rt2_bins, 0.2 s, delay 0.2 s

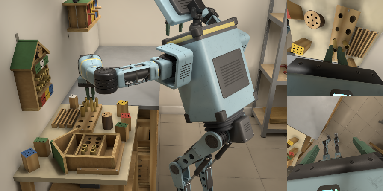R 399 -166 1174, 0 0 -100, 0 -100 0, 110. L 416 481 933, 0 1 -100, 73 68 1, 15. Base. Camera -837 1251 1665, 66 -61 -45, -68 -73 -1

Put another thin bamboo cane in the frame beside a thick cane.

0 128 128 128 128 128 128 0 102 149 140 128 128 128 255 128 128 128
